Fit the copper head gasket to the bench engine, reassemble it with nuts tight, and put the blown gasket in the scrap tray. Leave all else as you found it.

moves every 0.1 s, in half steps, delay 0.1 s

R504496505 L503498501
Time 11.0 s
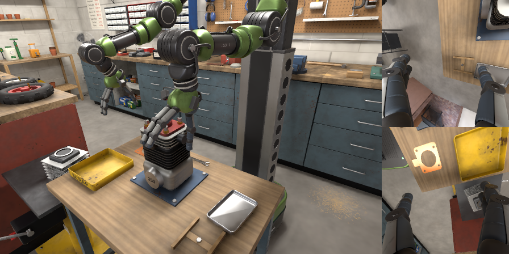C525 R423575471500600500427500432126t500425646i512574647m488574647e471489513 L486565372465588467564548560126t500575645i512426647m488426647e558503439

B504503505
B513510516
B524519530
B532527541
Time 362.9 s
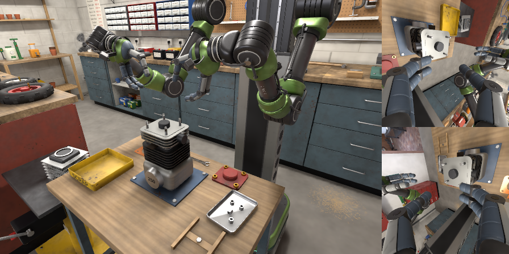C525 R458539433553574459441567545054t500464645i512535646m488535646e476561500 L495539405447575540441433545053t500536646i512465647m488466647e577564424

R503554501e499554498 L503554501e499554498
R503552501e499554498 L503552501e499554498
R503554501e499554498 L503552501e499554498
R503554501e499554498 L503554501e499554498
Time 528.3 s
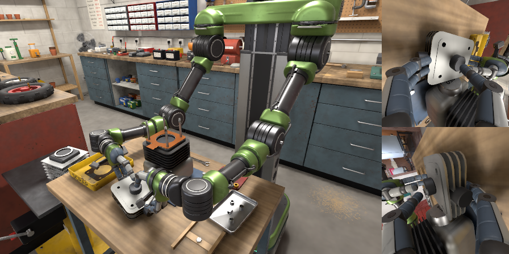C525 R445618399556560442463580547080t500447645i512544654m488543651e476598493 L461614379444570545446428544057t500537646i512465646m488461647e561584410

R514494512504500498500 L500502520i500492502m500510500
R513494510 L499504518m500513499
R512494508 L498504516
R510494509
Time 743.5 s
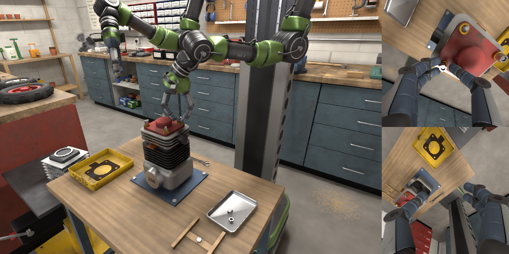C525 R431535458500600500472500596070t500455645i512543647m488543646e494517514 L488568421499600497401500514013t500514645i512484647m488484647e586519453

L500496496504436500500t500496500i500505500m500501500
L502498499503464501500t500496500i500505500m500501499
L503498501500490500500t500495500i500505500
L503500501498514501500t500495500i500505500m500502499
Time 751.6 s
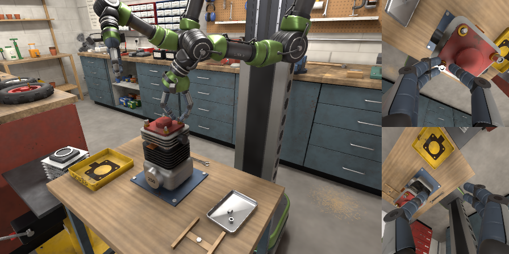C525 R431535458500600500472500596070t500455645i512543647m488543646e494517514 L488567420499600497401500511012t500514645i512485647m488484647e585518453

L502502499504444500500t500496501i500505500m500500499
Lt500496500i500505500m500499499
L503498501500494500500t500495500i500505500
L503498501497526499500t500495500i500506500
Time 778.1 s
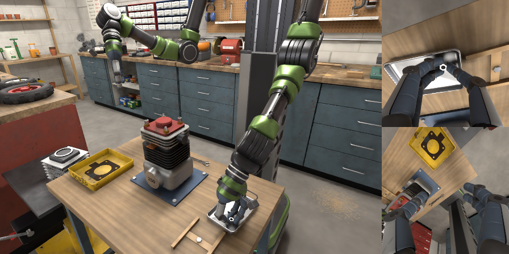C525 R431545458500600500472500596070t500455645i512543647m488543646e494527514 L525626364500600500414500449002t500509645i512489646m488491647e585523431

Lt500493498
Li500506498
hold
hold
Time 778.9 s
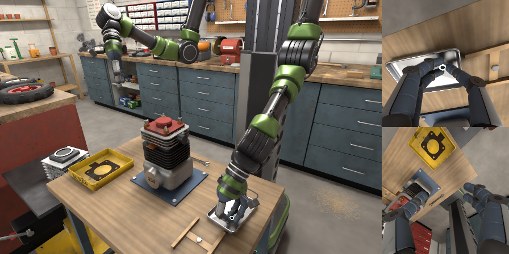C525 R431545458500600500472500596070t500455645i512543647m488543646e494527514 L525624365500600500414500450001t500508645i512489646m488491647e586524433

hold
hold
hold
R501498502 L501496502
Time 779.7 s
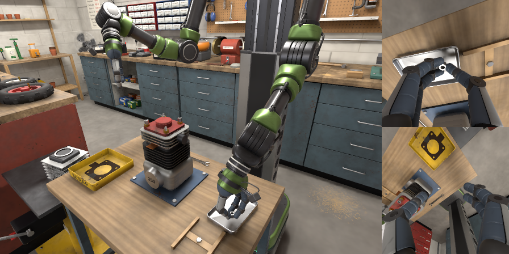C525 R431544458500600500472500596070t500455645i512543647m488543646e494525514 L525620365499600500414500449001t500508645i512489646m488491647e588524434

R503450501e499448498 L503450501e496446495
R503466501e499464498 L503464501e496460495
hold
hold
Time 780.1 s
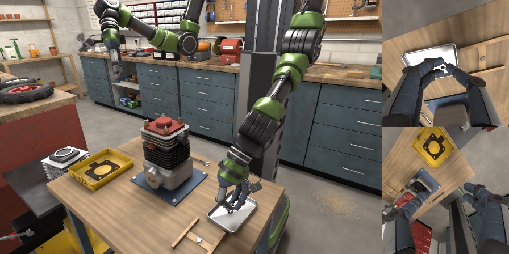C525 R431536458500600500472500596070t500455645i512543647m488543646e494517514 L526612365500600500414500449001t500508645i512489646m488491647e588516434

hold
L488478512500502500500
L472458527500506500500
L455430543500508500500
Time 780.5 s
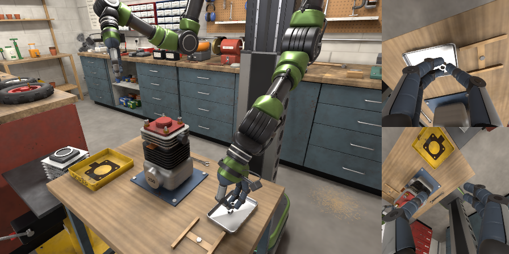C525 R431536458500600500472500596070t500455645i512543647m488543646e494517514 L525611365500600500414500450001t500508645i512489646m488491647e588515434

L443414554500510500500
L435402562500510500500
L431400564500512500500
L431398564500512500500
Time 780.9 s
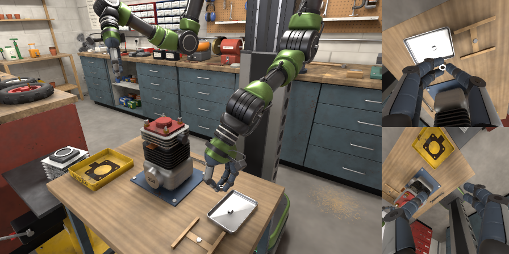C525 R431535458500600500472500596070t500455645i512543647m488543646e494517514 L516599372500600500411500454001t500508645i512489646m488491647e589517441

L431398564500512500500
L431398564500512500500
L429398564502512499500
L429398564502512499500
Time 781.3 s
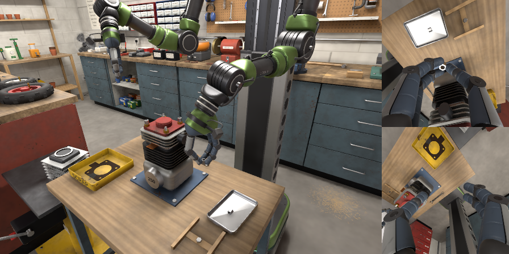C525 R431535458500600500472500596070t500455645i512543647m488543646e494517514 L505582382500600499408500460001t500508645i512489646m488491647e588518445

L428400565502512499500
L425404568500512500500
L422416572500512500500
L420444573500514500500
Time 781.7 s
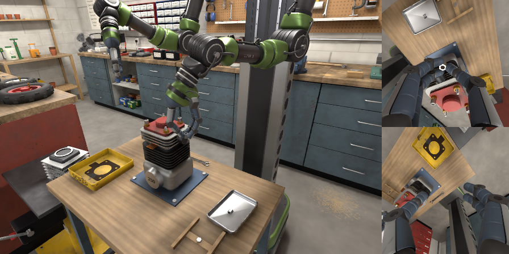C525 R431535458500600500472500596070t500455645i512543647m488543646e494517514 L492566392500600500406500466001t500508645i512489646m488491647e582516445

L424476571500514500500
L444508552
L468528533
L488526514
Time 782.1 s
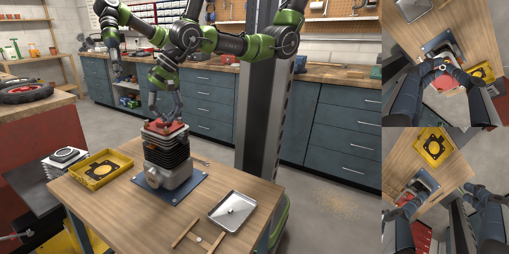C525 R431535458500600500472500596070t500455645i512543647m488543646e494517514 L480560403501600499404501473001t500508645i512489646m488491647e574513446

hold
hold
hold
hold
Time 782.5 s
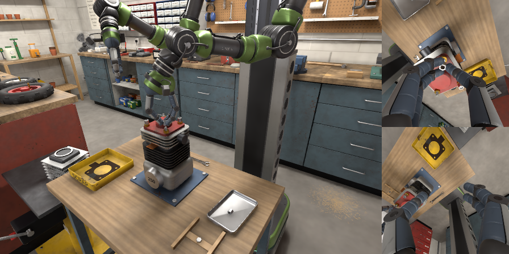C525 R431535458500600500472500596070t500455645i512543647m488543646e494517514 L478563405500600500403500474001t500508645i512489646m488491647e573513446

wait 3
L504498500
hold
hold
L505506496
L504514494501502502500
L504518494
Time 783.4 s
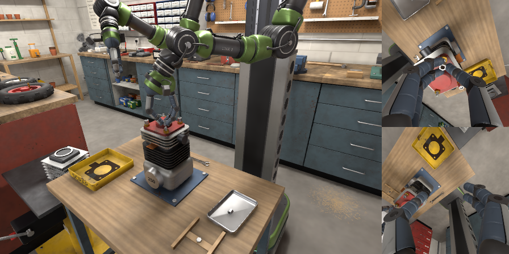C525 R431535458500600500472500596070t500455645i512543647m488543646e494517514 L478564405500600500403500474001t500508645i512489646m488491647e573513446

L503516497t500495497i500507497m500507497
hold
hold
hold
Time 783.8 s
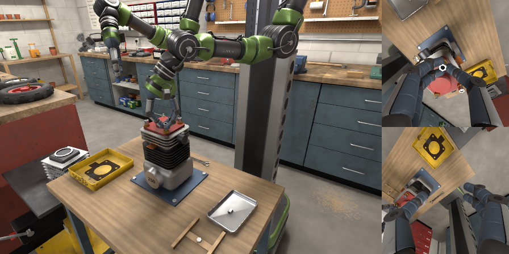C525 R431535458500600500472500596070t500455645i512543647m488543646e494516514 L478566404500600500403500475001t500508645i512489646m488492646e573513446

L503506501i500506498m500505499
hold
hold
L504500500
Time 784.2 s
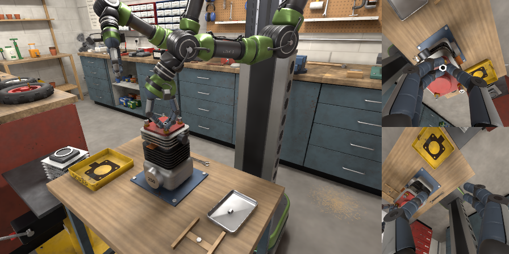C525 R431535458500600500472500596070t500455645i512543647m488543646e494516514 L478566404499600500403499475001t500509644i512490646m488492646e573513446

L504494500
L504488500
L504486500
hold
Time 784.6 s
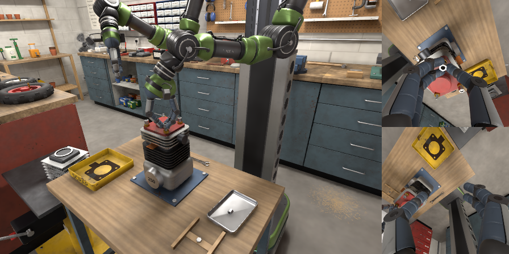C525 R431536458500600500472500596070t500455645i512543647m488543646e494517514 L478566404500600500403500475001t500509645i512490646m488492647e573513446

hold
hold
L503496501
hold
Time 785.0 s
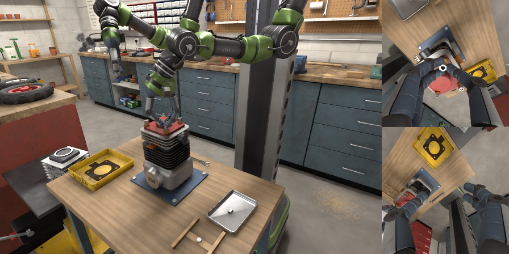C525 R431535458500600500472500596070t500455645i512543647m488543646e494517514 L478564404500600500403500475001t500509645i512490646m488493647e573513446

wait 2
L503506501
L501512502500498500500
L502516504
L501514502
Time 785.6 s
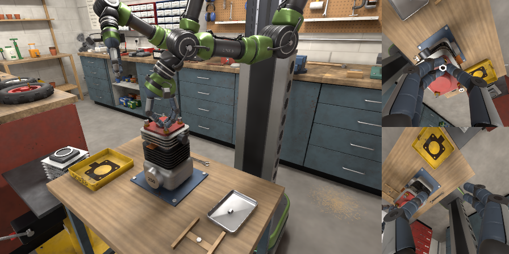C525 R431535458500600500472500596070t500455645i512543647m488543646e494517514 L478565404500600500403500474001t500509645i512490646m488493647e573513446

hold
hold
hold
hold
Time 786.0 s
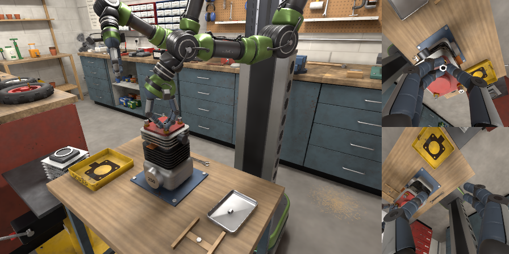C525 R431535458500600500472500596070t500455645i512543647m488543646e494516514 L478566404500600500403500474001t500509645i512490646m488493646e573513446

L504500500
L505494502
L505490502
L503486501
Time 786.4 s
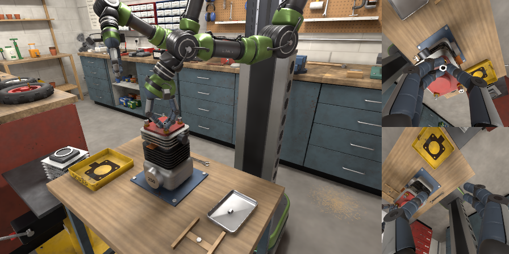C525 R431536458500600500472500596070t500455645i512543647m488543646e494517514 L478566404500600500403500474001t500509645i512490646m488493647e573513446

L503488501
hold
hold
hold
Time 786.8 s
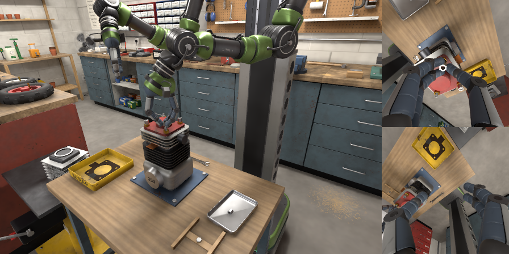C525 R431535458500600500472500596070t500455645i512543647m488543646e494517514 L478564404500600500403500474001t500509645i512490646m488493647e573513446

hold
L502506499
L502512499t500495499m500506497
L504514498
L504514500
hold
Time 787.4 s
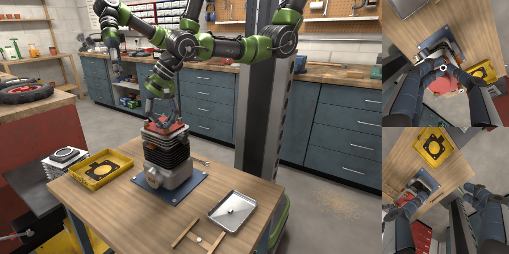C525 R431535458500600500472500596070t500455645i512543647m488543646e494517514 L478566404500600500403500474001t500509645i512490646m488493646e573513446

hold
Lt500493497m500503499
hold
hold
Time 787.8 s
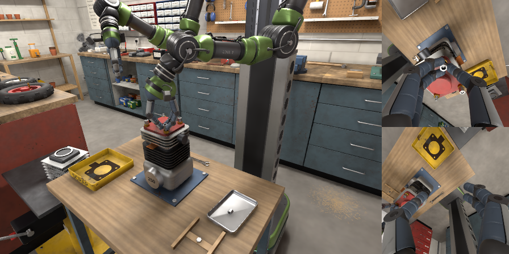C525 R431535458500600500472500596070t500455645i512543647m488543646e494517514 L478567405500600500403500474001t500510646i512490646m488493646e573513446

hold
L502498499500512500500t500492497i500506497m500506497
L502498499500526500500i500507497
L502498499500548500500
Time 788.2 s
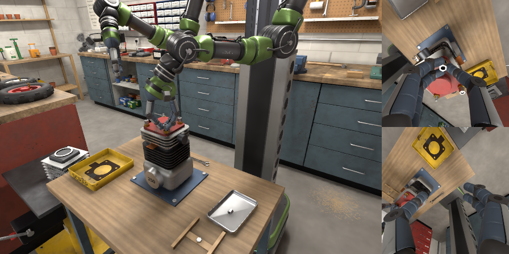C525 R431535458500600500472500596070t500455645i512543647m488543646e494517514 L478567405500600500403500475000t500509645i512490646m488493646e573513446

L503498501498568501500
L503498503498592501500
L503498503496610502500
L505496502496620502500
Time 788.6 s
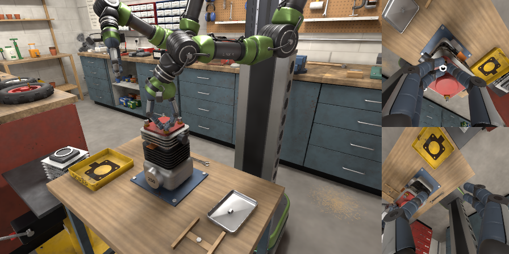C525 R431535458500600500472500596070t500455645i512543647m488543646e494517514 L478567405501600499400501507000t500509645i512490645m488493646e572512444

L505496502497624503500
L504496500500626504500
L506496500500626504500
L506496500502626504500
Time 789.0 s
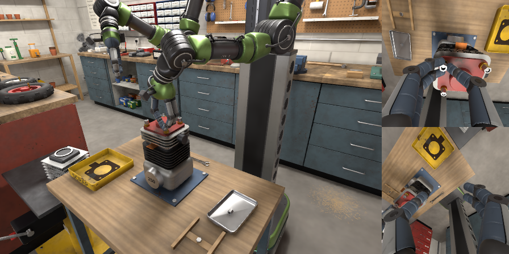C525 R431535458500600500472500596070t500455645i512543647m488543646e494517514 L478568406499600498427501568000t500509646i512491645m488493646e567508438

L506496500500626504500
L506496498501626502500
L506496498501620502500
L506496498503586501500
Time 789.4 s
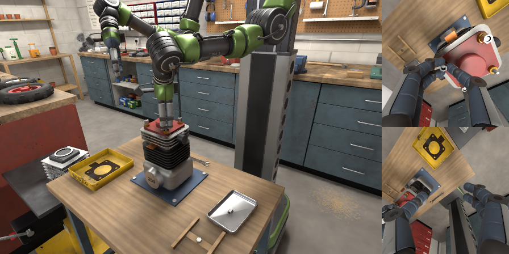C525 R431535458500600500472500596070t500455645i512543647m488543646e494517514 L479568406495600499488500599000t500510646i512491645m488494645e558500432

L504496500503548501500
Lt500491496i500505498m500504499
hold
hold
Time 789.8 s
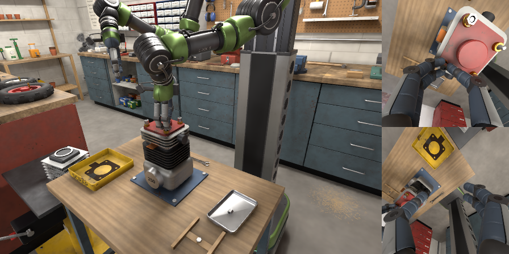C525 R431536458500600500472500596070t500455645i512543647m488543646e494517514 L479568406495600502525499597000t500510646i512491645m488494646e551493430

L502496499
hold
hold
L502494499498498501500t500495498i500503499m500502499
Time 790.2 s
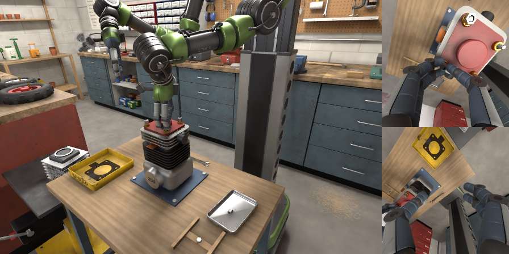C525 R431535458500600500472500596070t500455645i512543647m488543646e494517514 L479567406495600502525499597000t500509645i512490645m488493646e551493430

L503492501498494501500t500499500i500500501m500499500
L501492502498482501500t500501500i500498500m500498500
L501494502500466500500t500503500i500497500m500497500
L499496503499432498500t500504499i500496499m500497499
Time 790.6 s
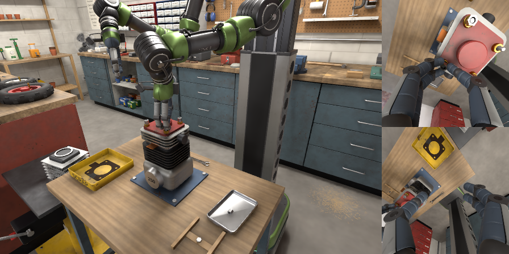C525 R431535458500600500472500596070t500455645i512543647m488543646e494517514 L479567406495600501520500598004t500511646i512489646m488491647e552494430

L499498503501398497500t500507499i500493500m500492500
L499498503501374497500i500495501m500491500
L501498502501364497500t500504500m500492500
L501498502502362499500m500497500
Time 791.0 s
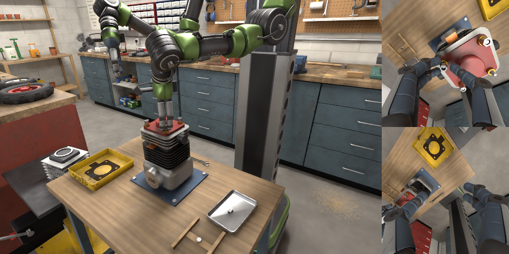C525 R431535458500600500472500596070t500455645i512543647m488543646e494517514 L478567406497600498466501594018t500518645i512483646m488483646e559501433

L500498500504360498500m500500501
L499498498504360500500m500501500
L499498498504368500500
L500498500503404501500m500501500
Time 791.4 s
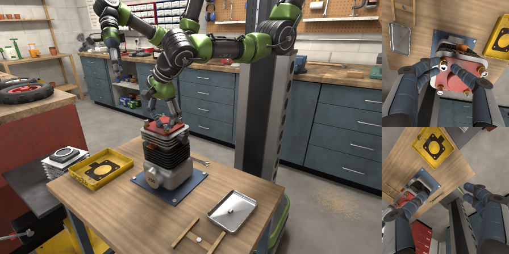C525 R431535458500600500472500596070t500455645i512543647m488543646e494517514 L478567405500600499409501543019t500519645i512482647m488482647e569509440

hold
hold
L503500501
hold
